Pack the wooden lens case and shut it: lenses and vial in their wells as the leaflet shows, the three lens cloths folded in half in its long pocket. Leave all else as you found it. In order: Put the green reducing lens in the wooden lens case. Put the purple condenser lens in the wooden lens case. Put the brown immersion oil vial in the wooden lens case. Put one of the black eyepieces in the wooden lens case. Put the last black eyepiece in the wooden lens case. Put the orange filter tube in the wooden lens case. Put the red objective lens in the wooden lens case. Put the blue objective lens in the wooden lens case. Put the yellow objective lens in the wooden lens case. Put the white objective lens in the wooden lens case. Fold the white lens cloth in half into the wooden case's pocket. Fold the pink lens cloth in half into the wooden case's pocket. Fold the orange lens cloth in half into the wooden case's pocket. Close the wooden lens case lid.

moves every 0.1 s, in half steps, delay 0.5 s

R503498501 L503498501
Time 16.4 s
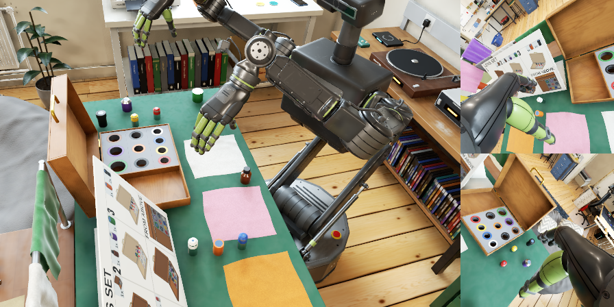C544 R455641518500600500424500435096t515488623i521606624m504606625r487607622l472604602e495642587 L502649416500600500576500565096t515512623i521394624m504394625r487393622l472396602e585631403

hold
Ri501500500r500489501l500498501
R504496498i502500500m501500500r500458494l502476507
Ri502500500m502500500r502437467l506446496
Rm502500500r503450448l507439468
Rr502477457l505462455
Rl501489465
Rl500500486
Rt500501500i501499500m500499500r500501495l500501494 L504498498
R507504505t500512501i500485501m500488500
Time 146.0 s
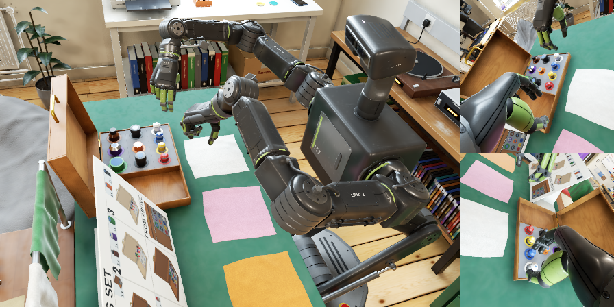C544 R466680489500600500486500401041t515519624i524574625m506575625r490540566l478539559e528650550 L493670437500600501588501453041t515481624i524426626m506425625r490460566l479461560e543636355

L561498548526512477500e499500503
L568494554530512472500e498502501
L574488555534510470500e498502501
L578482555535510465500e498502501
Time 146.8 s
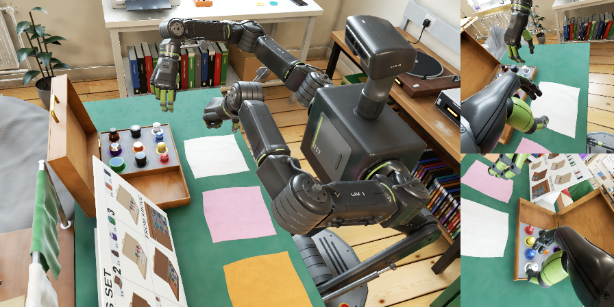C544 R466680489500600500486500401041t515519624i524574625m506575625r490540566l478539559e528650550 L514670456527592528580494440041t515481624i524426626m506425625r490460566l479461560e543635355

L561444540540492444500e497504504
L549440535538486440500e497504504
L533442530536482437500e497504504
L516446525533476436500e497504504
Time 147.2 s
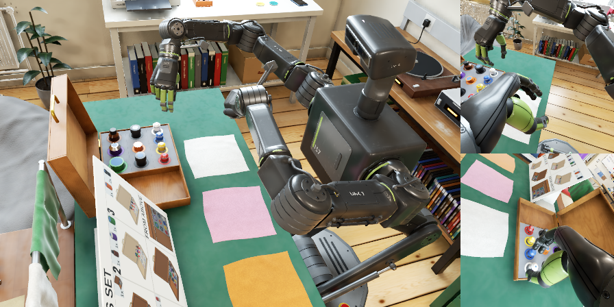C544 R466680489500600500486500401041t515519624i524574625m506575625r490540566l478539559e528650550 L531664469553569549575489434041t515481624i524426626m506425625r490460566l479461560e543635355

L495454521528470432500e497502504
L476464515522466424500
L453474510517460415500
L432484506516456400500
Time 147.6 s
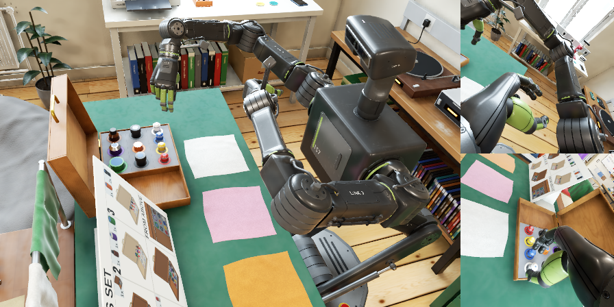C544 R466680489500600500486500401041t515519624i524574625m506575625r490540566l478539559e528650550 L544651478569526567572477435041t515481624i524426626m506425625r490460566l479461560e543635355

L414492502517454386500e493502513
L406502495519454377500e493504516
L406514490521454376500
L414526486523454380500
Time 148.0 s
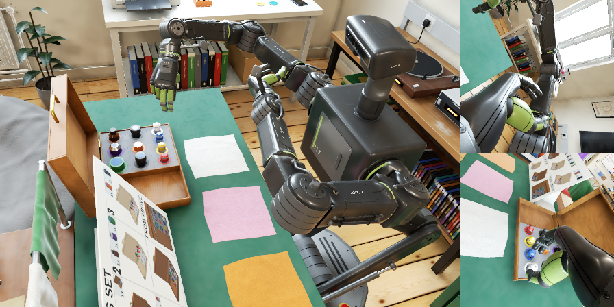C544 R466680489500600500486500401041t515519624i524574625m506575625r490540566l478539559e528650550 L540640484552478583567451445041t515481624i524426626m506425625r490460566l479461560e543636356

L429536482525456383500e494500517
L443546479527456387500e495498516
L458554478528454389500e495498519
L471558477525454392500e495498516
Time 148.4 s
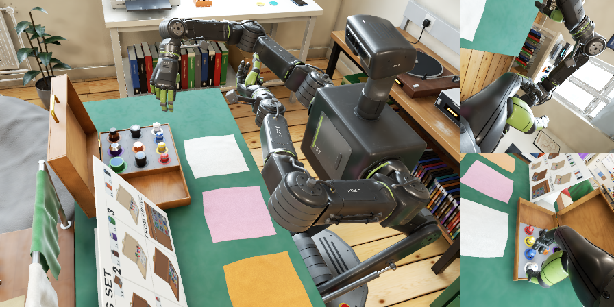C544 R466680489500600500486500401041t515519624i524574625m506575625r490540566l478539559e528650550 L518638483487448585524416452041t515481624i524426626m506425625r490460566l479461560e541636358

L485560476525454397500e495500516
L500560479524452402500e495500516
L511558483519452407500e495500519
L521552484518454412500e495500516
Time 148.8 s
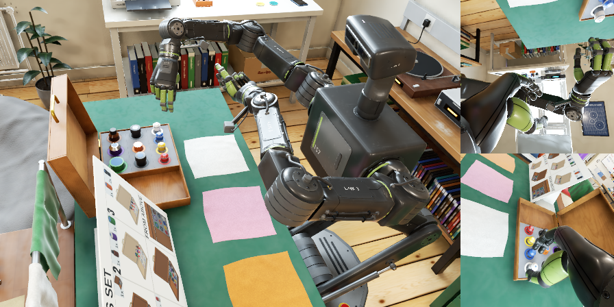C544 R466680489500600500486500401041t515519624i524574625m506575625r490540566l478539559e528650550 L501648479425474561472429436041t515481624i524426626m506425625r490460566l479461560e540636361

L529546486516456418500e496500514
L536538487513456424500e496500514
L538532490510458431500e496500514
L539526492508462436500e498498513
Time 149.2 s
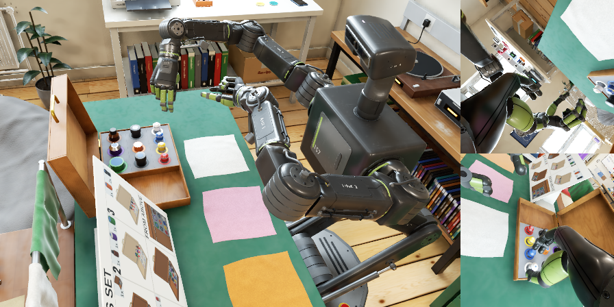C544 R466680489500600500486500401041t515519624i524574625m506575625r490540566l478539559e528650550 L497664473410532531460471413041t515481624i524426626m506425625r490460566l479461560e539636364

L540522494507464442500
L538514495503466448500
L537510498502470453500
L535506497501476461500
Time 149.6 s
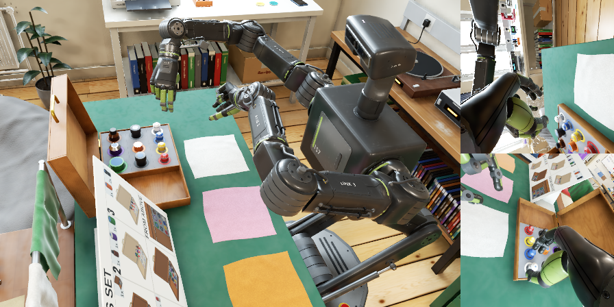C544 R466680489500600500486500401041t515519624i524574625m506575625r490540566l478539559e528650550 L504676470437577511483500401041t515481624i524426626m506425625r490460566l479461560e538637367

L529504498500480468500e499498507
L524502498499482473500e500494509
L520500498500486479500e499496507
L515500498499492487500
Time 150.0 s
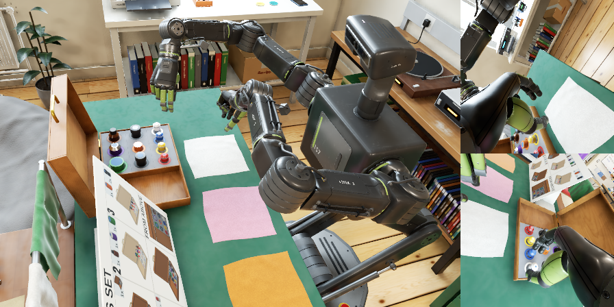C544 R466680489500600500486500401041t515519624i524574625m506575625r490540566l478539559e528650550 L513681469472596502511505401041t515481624i524426626m506425625r490460566l479461560e538637369

L508500498500496491500
hold
hold
R510500490500496500500t500498500i500502500m500502500 L503504501t500502500i500498500m500498500
